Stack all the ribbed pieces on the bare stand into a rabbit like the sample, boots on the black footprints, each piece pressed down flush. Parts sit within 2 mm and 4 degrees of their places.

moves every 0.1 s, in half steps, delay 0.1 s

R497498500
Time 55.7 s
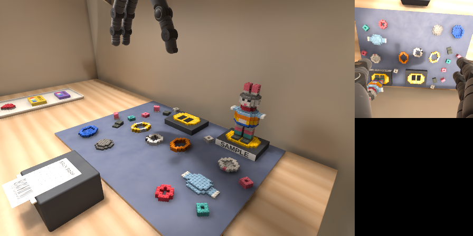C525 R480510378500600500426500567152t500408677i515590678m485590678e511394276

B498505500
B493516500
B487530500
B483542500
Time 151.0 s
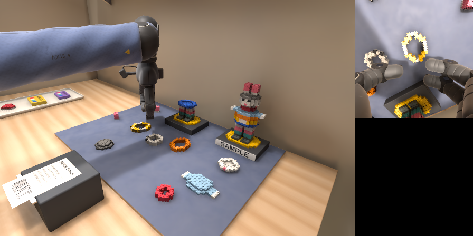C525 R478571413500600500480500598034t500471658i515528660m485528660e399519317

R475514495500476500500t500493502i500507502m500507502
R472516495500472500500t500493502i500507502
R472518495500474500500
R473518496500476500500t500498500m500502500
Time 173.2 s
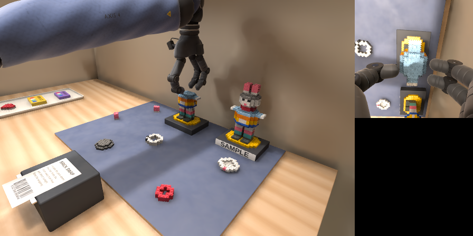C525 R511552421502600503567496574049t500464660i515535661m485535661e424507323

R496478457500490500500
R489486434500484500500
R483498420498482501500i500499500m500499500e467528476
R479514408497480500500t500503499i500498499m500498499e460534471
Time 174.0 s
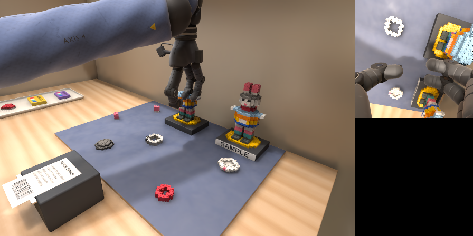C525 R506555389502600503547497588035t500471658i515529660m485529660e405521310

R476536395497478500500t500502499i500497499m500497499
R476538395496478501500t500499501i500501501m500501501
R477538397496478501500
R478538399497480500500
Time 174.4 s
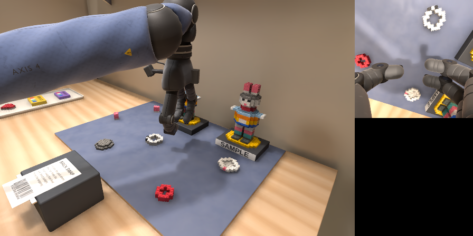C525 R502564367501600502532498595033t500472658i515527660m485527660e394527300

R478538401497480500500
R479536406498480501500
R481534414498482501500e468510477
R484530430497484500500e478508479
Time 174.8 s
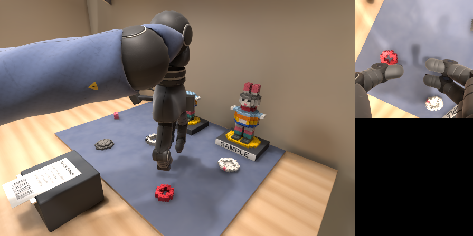C525 R498572346501600502518498598034t500471659i515528660m485528660e384531293

R487524446497488500500e486508480
R493512469498494501500e497504487
R497502490498498501500e503500495
Re509500498
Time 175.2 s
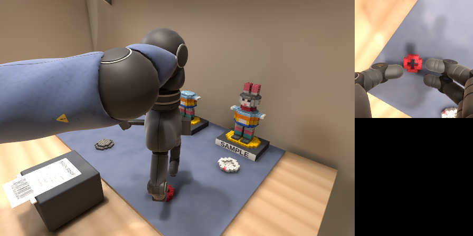C525 R496577336500600501511499599034t500471659i515528660m485528660e381532291

hold
R497498500
R499510498
R497524497
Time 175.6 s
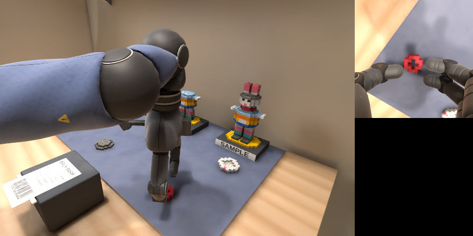C525 R496578336500600500510500599034t500471659i515528660m485528660e382532290

R497526497
R497520500
R498508501
hold
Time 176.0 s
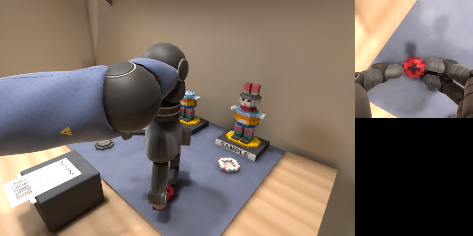C525 R496583336500600500510500599034t500471659i515528660m485528660e382533286

hold
hold
Rt500505500i500495500m500495500
hold
Ri500495500m500495500
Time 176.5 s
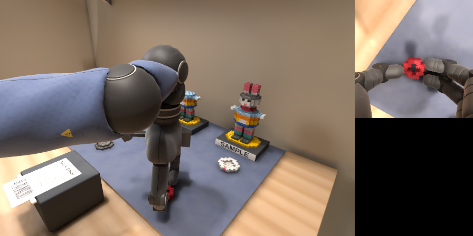C525 R496583336500600500510500599029t500473659i515525661m485525661e382533286

Rt500500499i500499499m500499499
Rt500503497i500497498m500497498
Rt500506496i500495497m500495497
R499494498t500507497
R499486498t500508497i500494498m500494498
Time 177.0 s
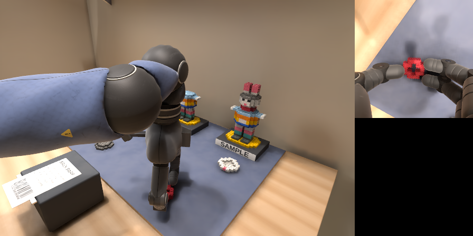C525 R496583336500600500510500599029t500473659i515525660m485525660e382533286

R500472510500504500500
R503458529500508500500
R505448550499512498500m500493497
R508444569499516498500
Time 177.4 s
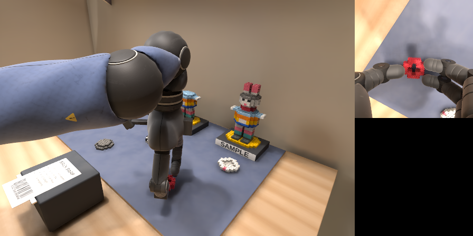C525 R497575342500600500516500599029t500473659i515525660m485525660e384531291

R512440584502518499500
R515444594502518499500
R516446601502520499500e551476549
R516450601500520500500
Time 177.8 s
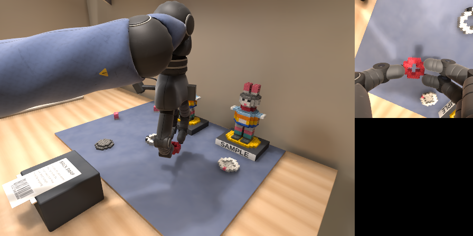C525 R500564361501600500529499596029t500473659i515525660m485525660e393527300

R516452601503520500500
R516456601502522499500
R516458604502522499500
R517458605502522499500
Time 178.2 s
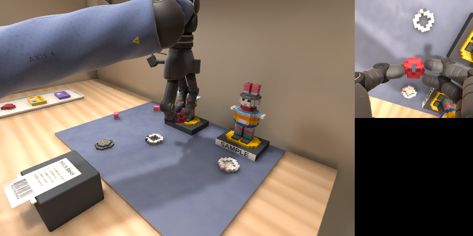C525 R504555383501600500544500590029t500473659i515525660m485525660e404521309

R517462605504522499500
R516466604504522499500
R515472599503520497500
R514480595502518499500
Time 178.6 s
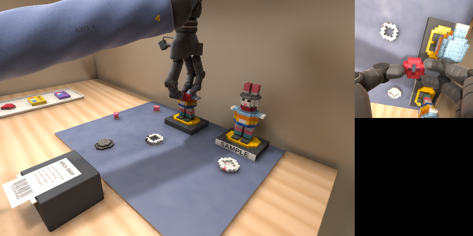C525 R508548406501600501558499582029t500473659i515525660m485525660e416513318

R512492581503516500500
R511502566504516499500
R506506542503512497500
R500502518
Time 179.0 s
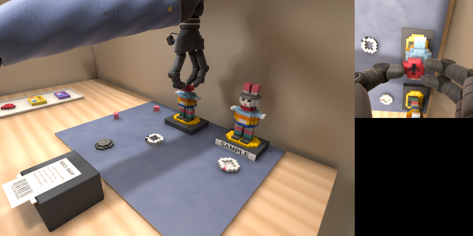C525 R510548419501600501566499575029t500473659i515525660m485525660e423507324

hold
hold
hold
R497504500501500502500
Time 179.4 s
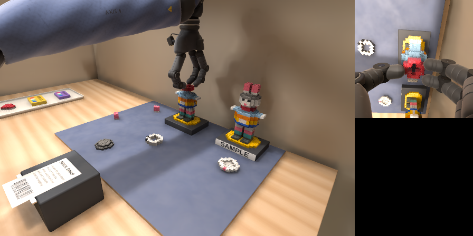C525 R510549421502600502567497574029t500473659i515525660m485525660e424506324

R497508500500500503500
R497510500500500503500
R497506500
R497504500
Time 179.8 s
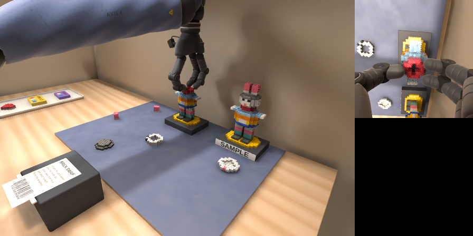C525 R510551421500600502567499574029t500473659i515525660m485525660e424506325

R497504500
R497508500
R496512498
R496514498
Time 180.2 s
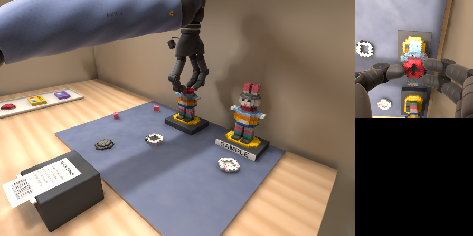C525 R510552421500600502567498574029t500473658i515525660m485525660e424506324

R496518498
hold
hold
hold
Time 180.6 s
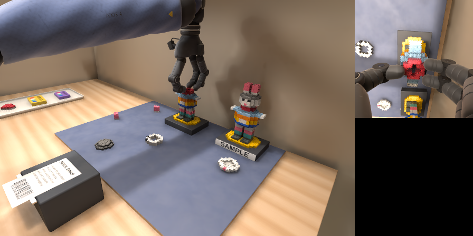C525 R510552421500600502567498574029t500473658i515525660m485525660e424506324

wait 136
R496506498t500504499i500497499m500497499
R497496500t500499500i500500501m500500501
R497486500t500498500i500502500m500502500
R497476497500498500500t500497500i500503500m500503500
R504468476500488500500t500494500i500507500m500507500
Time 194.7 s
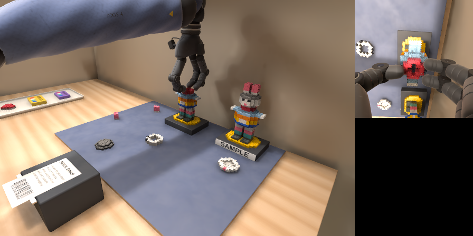C525 R511551421500600502567499574032t500472658i515526660m485526660e424506325

R510468450499478498500t500492502i500509502m500509502
R522484423499470498500
R529504403498464501500
R532526398498462501500
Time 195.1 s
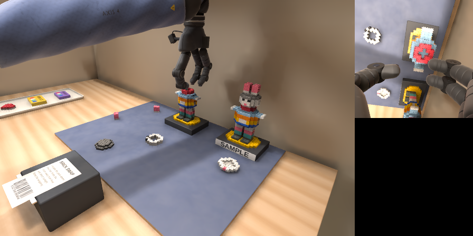C525 R515547408501600502553498585048t500464660i515535662m485535662e421509321

R532542401497462500500e505516465
R530556405497462500500
R530558410499462498500
R530562410499462498500
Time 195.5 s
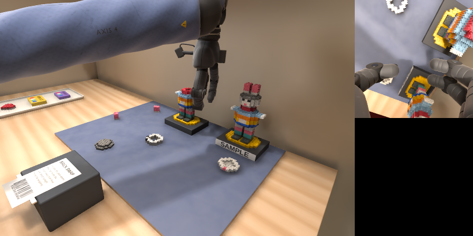C525 R522557387500600501527499596049t500463660i515535662m485535662e421514312

R534560412498462501500
R537562413498464501500
R540558420499466498500
R539546437499474498500
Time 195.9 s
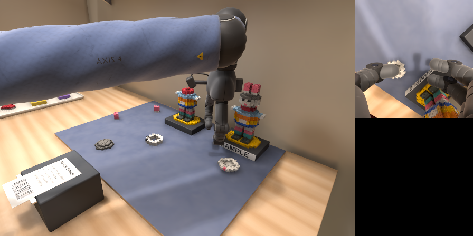C525 R530571369500600501499499600049t500463660i515535662m485535662e426516301

R531532456500482500500
R516514479500490500500
hold
hold
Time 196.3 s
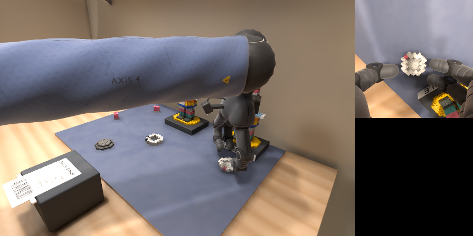C525 R536577361500600500487500599049t500463660i515535662m485535662e430516297

hold
R497510500
R499524498
R499526498
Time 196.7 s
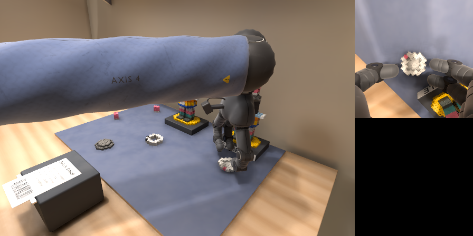C525 R536579361500600500487500599049t500463660i515535662m485535662e431516295

R499518498
R497508500
hold
hold
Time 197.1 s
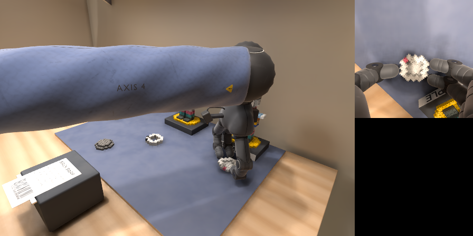C525 R537583361500600500487500599049t500463660i515535662m485535662e432516293

hold
Rt500505499i500496498m500496498
Ri500495498m500495498
hold
Rt500498500i500499499m500499499
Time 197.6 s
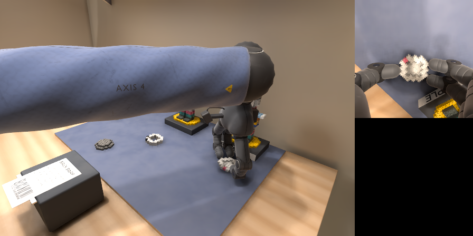C525 R537583361500600500487500599044t500466659i515533661m485532660e432516293

Rt500501499i500497499m500498499
Rt500502499m500497499
R497496500t500503499i500497499m500497499
R497488500t500504499i500496499m500496499
